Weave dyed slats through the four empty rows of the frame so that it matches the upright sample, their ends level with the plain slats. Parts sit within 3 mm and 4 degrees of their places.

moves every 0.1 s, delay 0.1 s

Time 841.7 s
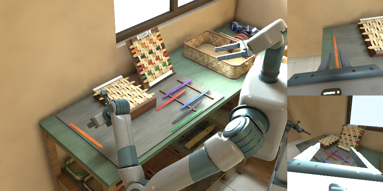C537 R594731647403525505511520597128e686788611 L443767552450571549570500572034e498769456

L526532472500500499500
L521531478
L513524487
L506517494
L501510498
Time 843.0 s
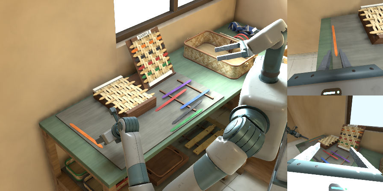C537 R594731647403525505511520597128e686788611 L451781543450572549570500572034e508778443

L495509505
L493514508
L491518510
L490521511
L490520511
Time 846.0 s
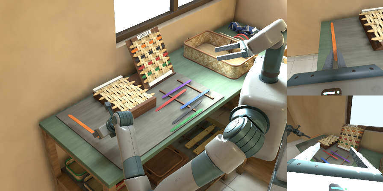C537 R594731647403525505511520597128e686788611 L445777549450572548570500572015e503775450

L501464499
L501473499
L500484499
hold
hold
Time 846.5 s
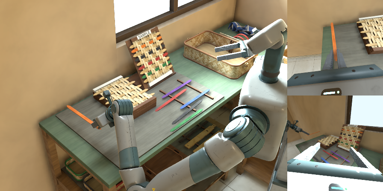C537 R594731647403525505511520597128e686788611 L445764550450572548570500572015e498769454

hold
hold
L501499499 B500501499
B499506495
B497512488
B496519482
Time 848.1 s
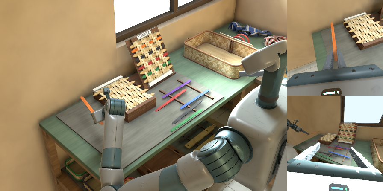C537 R620731608409525533538520590128e697788547 L449763558466572561587500548015e471769451

B488569434
B488571433
B488572432
B487573431
B487572431
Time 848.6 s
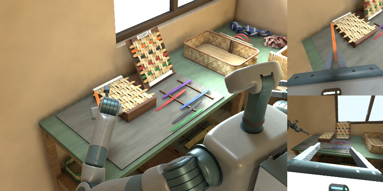C537 R631731570420525555560520578128e692788492 L454763564482572567597500525015e449769455

B488571432
B488570433
B488569435
B488567437
B489563440
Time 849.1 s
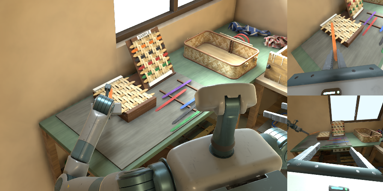C537 R633731530437525573577520560128e672788439 L460763568500572569600500500015e428769465

B490559443
B490555447
B490551452
B491546456
B492541461
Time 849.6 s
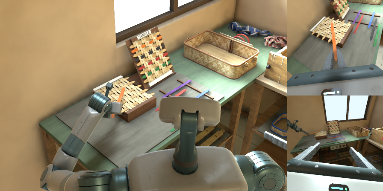C537 R627731497453525585588520543128e647788400 L466763571514572568598500479015e413769476

B493536466
B494530472
B495523478
B496516484
B498510490
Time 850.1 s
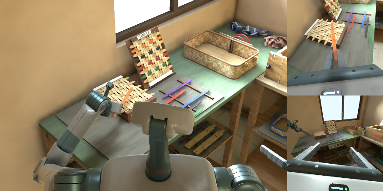C537 R620731479464525590593519532128e628788381 L469763571522572566595500468015e406769484

B499505496
hold
hold
hold
hold
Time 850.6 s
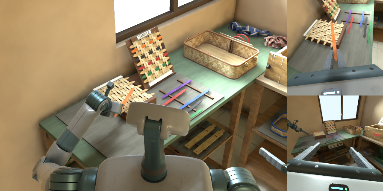C537 R620731477465525590593520530128e625788378 L470763572523572565594500466015e405769485

hold
L494500498500502500500
L488501496500504500500
L476504492500508500500
L465507489500513500500
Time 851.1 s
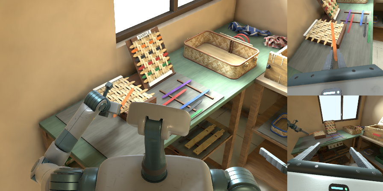C537 R620731476465525590593520530128e625788378 L468763571525572565593500464015e403769484

L453510485500517499500
L445511484500520499500
L441512483500521499500
L441512483500522499500e450487458
L444513485500520500500e459488463
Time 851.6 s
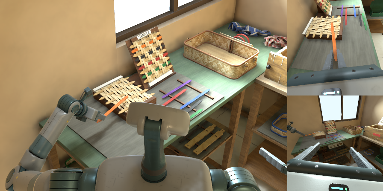C537 R619731476465525590593520531128e625788378 L449768566540572557582500442015e384766471

L451514487501518500500
L462516491501514500500
L473518493500510500500
L485518496500506500500
L493517498
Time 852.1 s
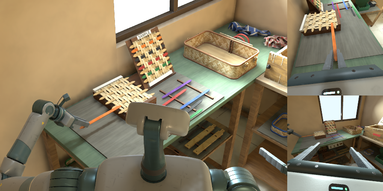C537 R619731476465525590593520530128e625788378 L432775562552572547567500426015e371763459

L499514499
L500510500
L501505500
hold
hold
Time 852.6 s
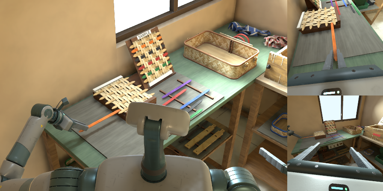C537 R619731476465525590593520530128e625788378 L431779562552572546566500425015e371764457

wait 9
L498499498
L496499497500499500500
L494498496
L492498495
L492499495500499500500
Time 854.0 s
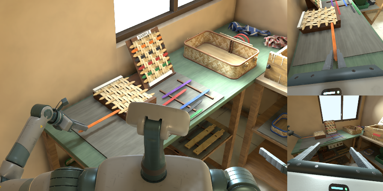C537 R619731476465525590593520530128e625788378 L431779561552572546567500425015e370764456

L493499495
L495499496500499500500
hold
hold
hold
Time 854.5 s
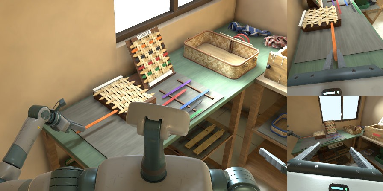C537 R619731476465525590593520530128e625788378 L428779560551572547568500426015e369763454

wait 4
L501498501
L503497503
L505496505500499500500
L506496506
L507497506
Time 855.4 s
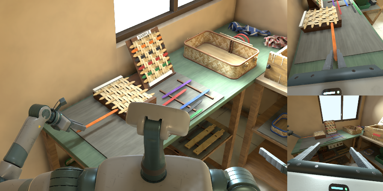C537 R619731476465525590593519530128e625788378 L429779561551572547568500427015e369763455

L508499506
L508501506
L508504506501500500500
L508505507
L508505507
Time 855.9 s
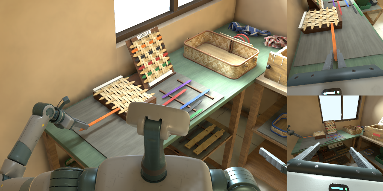C537 R619731476465525590593520530128e625788378 L432779564551572547568500427015e371764458

L509503507
L510501508
L512499510
L514497513
L518496516
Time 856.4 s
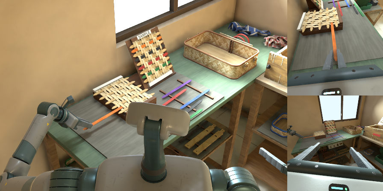C537 R619731476465525590593519530128e625788378 L436780568551572548568500427015e375765461

L522496520
L527496524
L531497528
L534498531e534501533
L535498532
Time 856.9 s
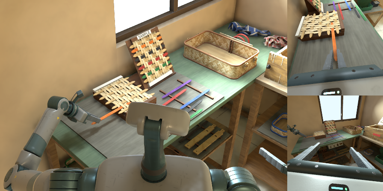C537 R619731476465525590593520530128e625788378 L446780577551572547568500427015e382765471

L535498532
L534498531
L531499528
L527499524
L521498518
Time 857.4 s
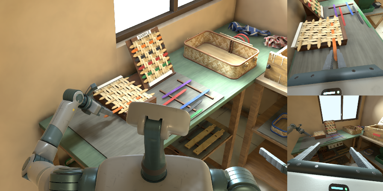C537 R619731476465525590593520530128e625788378 L459780589551572547568500427015e396764483

L515498513
L509498507
L504499503
hold
hold
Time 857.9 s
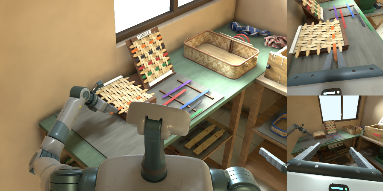C537 R619731476465525590593520530128e625788378 L464779594551572548568500427015e402762488

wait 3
L500499499500500500510
L500499499500500500508
hold
hold
L497500497
L492502493
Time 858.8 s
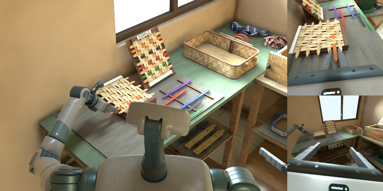C537 R619731476465525590593520530128e625788378 L465780594551572548568500427023e402762488

L486506487
L479510481
L477512478
L478511480
L484508485
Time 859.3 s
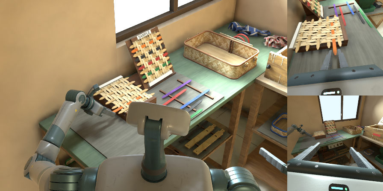C537 R619731476465525590593520531128e625788378 L459782589551572548568500427023e397765483

L491504491
hold
hold
L499499499500500500477
hold
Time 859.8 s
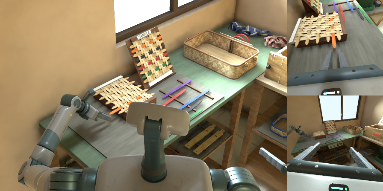C537 R619731476465525590593520530128e625788378 L455784586551572548568500427023e393766479

hold
hold
L501499500
L503499502
L507499506
L511499509
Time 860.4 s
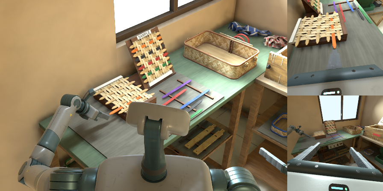C537 R619731476465525590593520530128e625788378 L455784586551572548568500427000e393766479

L514499512e517500513
L515499513
L514500512
L512499510
L508499508
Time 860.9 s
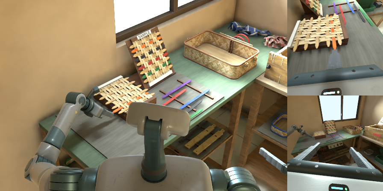C537 R619731476465525590593520530128e625788378 L461785591551572547568500427000e399766484

L506499505
L503499503
hold
hold
hold
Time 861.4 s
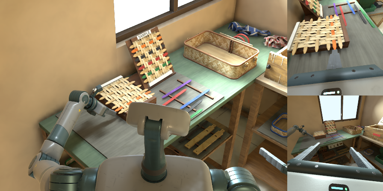C537 R619731476465525590593520530128e625788378 L463785593551572548568500427000e401765486

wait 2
L498497497
L496495494500500500510
L493491490500500500508
L493487486500500500512
L501480483
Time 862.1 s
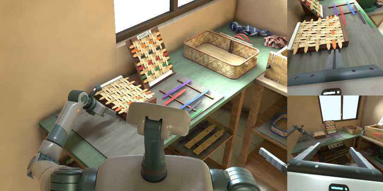C537 R619731476465525590593520530128e625788378 L462783592551572548568500427006e400765485

L513473482500500500507
L529467483
L542463484499500501509
L551460485e526491522
L555458486499500500503e532489525
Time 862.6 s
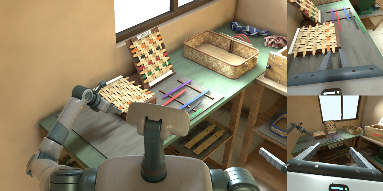C537 R619731476465525590593520530128e625788378 L471772585550572548569501427031e400763486

L556460485e534489525
L556463485e536488524
L556474486500500500500
L557488485
L558505485499500501500
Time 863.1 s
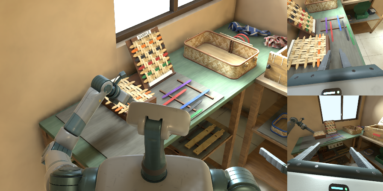C537 R620731476465525590593520530128e625788378 L493758580550573547569500427034e413759496

L558519485
L559527485
L558532485500499500500
L557534485e541521494
L555535487e541520492
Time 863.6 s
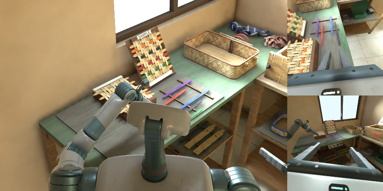C537 R620731476465525590593520530128e625788378 L517767574549574547569500428034e427763498

L547532490500500500500e536517492
L538529494
L525521497
L514515499
L507508500
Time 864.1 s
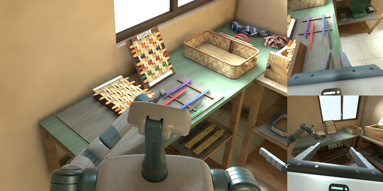C537 R620731476465525590593520530128e625788378 L533779572548574547569500428034e441769495

hold
hold
L499499499
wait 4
L498499499
hold
hold
L499500500
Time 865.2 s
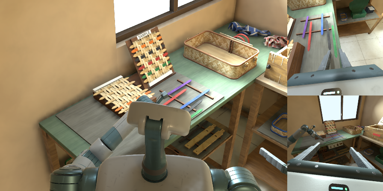C537 R620731476465525590593520530128e625788378 L534781572549574547569500428034e442770494

L501503501
L503509503
L505515505
L506519507
L507521508
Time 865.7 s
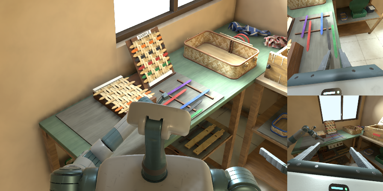C537 R620731476465525590593520530128e625788378 L535784573549574547569500428034e442770494

L507520507
L507518506
L505514504
L504510503
L501507501
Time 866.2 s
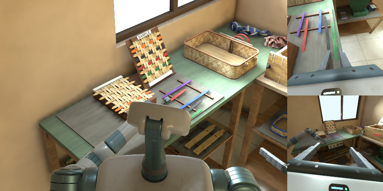C537 R620731476465525590593520530128e625788378 L538792576549574547569500428034e445772493

L500504501
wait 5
L500500499
hold
hold
L500499500500500500497
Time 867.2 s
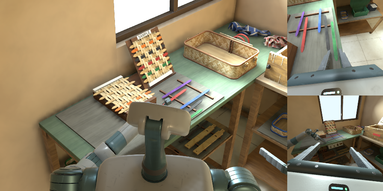C537 R620731476465525590593520530128e625788378 L539793577549574547569500428034e446772493

L500498500
L500498499500500499491
hold
hold
L499498499500500500500
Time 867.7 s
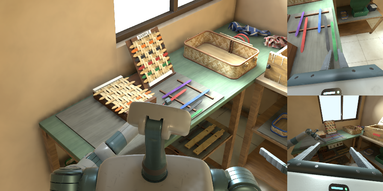C537 R620731476465525590593520530128e625788378 L539793577549574547569500428022e446772493

L499499499
L499500499500500500478
hold
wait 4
L499497498
L497493495
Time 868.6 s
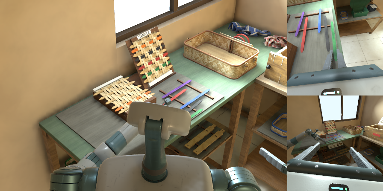C537 R620731476465525590593520530128e625788378 L539793577549574547569500428015e446772493

L492486493
L486478491
L474472489
L464469487
L453467486e464497499
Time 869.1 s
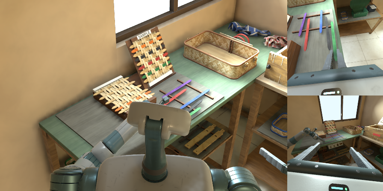C537 R620731476465525590593520530128e625788378 L535788574549574547570500428015e442772493

L445466486e459496498
L441466486e455494497
L438466486e453491497
L438466485500501500500e453489496
L438466485
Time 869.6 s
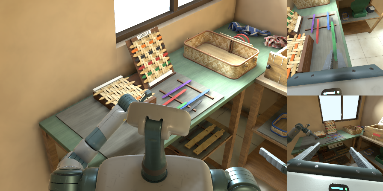C537 R620731476465525590593520531128e625788378 L515775569549573547570500428015e426770492

L438467486
L438470488
L438476493
L437484498
L437493506e461490484
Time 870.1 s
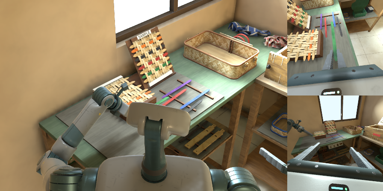C537 R620731476465525590593520531128e625788378 L490763565549573547569500428015e406765489

L437500511e464493482
L438504514500501500500e467494482
L438506516e469493482
L438507517e471492483
L437508517e473492484
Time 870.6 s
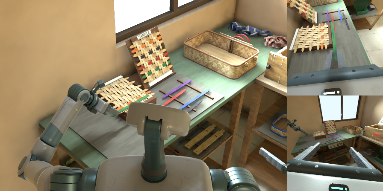C537 R619731476465525590593520530128e625788378 L466762569550573546568500427015e391762482

L437508517
L438508516
L438508517
L438508516
L438508517
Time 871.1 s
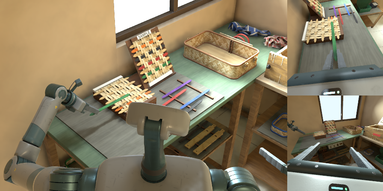C537 R619731476465525590593520530128e625788378 L441766576550573546568500427015e381758476

L438507517e488488497
L438508517e491488500
L439508516e493487503
L442509515e495487504
L449511514
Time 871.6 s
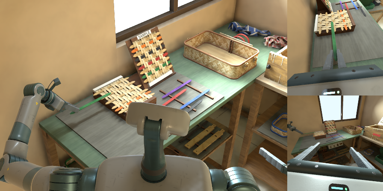C537 R619731476465525590593519530128e625788378 L417770583550573546568499427015e376753475

L460513511
L471515508
L484517505
L493517503
L498514501500500501500
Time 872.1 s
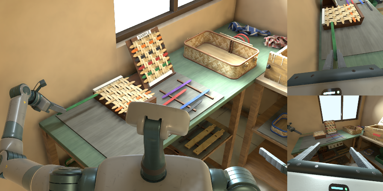C537 R619731476465525590593519530128e625788378 L401775588550573546568500427015e375750476

L500510500
hold
hold
hold
hold
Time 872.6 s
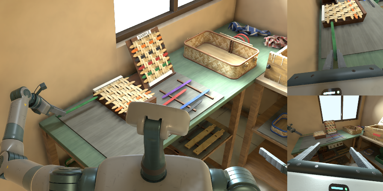C537 R619731476465525590593519530128e625788378 L400780589549574546568500427015e376751476

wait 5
L501498499
hold
hold
hold
L503500500
L505501502
L508502504
L510501505
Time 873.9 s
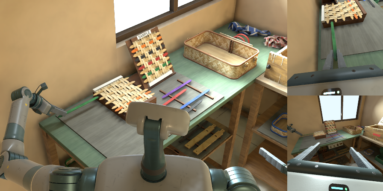C537 R619731476465525590593519530128e625788378 L402780589549574546568500427015e376751476

L510501506
L509499506
L508496506
L508493506
L508492507
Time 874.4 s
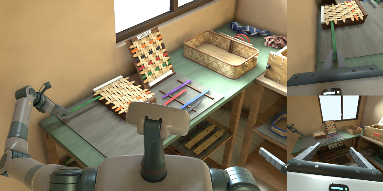C537 R619731476465525590593519530128e625788378 L405780592549574546568500427015e379752478

L509493507
L509495507
L510497508
L512499510
L514501512
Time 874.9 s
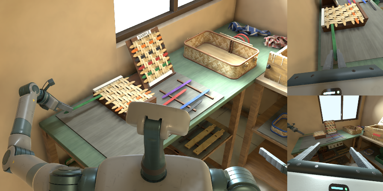C537 R619731476465525590593519530128e625788378 L409778595549574546568500427015e381750482

L519501516
L523501520
L528500525
L532500528
L534499530
